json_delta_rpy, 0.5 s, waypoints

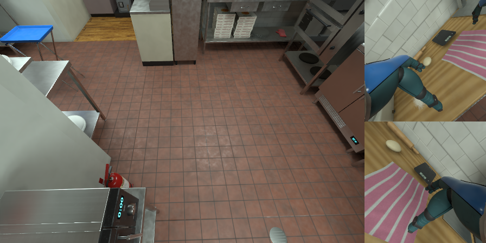R 601 -117 144, 2 1 -100, 98 20 2, 96, tips 15 -12 123, 21 106 124, 4 106 125. L 495 214 254, 0 0 -100, -100 0 0, 96, tips 15 12 123, 21 -106 124, 4 -106 125. Base. Camera -1505 414 838, -4 56 -83, 100 6 -1

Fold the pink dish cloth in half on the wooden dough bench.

{"right": {"position": {"x": 0.4, "y": 0.3, "z": -0.1}, "rotation": {"roll": -0.1, "pitch": 0.0, "yaw": 0.1}, "thumb": {"thumb_x": -0.1, "thumb_y": 0.1, "thumb_z": 0.0}, "index": {"index_x": 0.0, "index_y": -0.1, "index_z": 0.0}, "middle": {"middle_x": 0.0, "middle_y": -0.1, "middle_z": 0.0}}, "left": {"position": {"x": 0.2, "y": -0.1, "z": 0.0}, "rotation": {"roll": -0.1, "pitch": 0.1, "yaw": 0.1}}, "base": {"forward": 58.0, "left": -98.0, "turn_left": 4.9}}
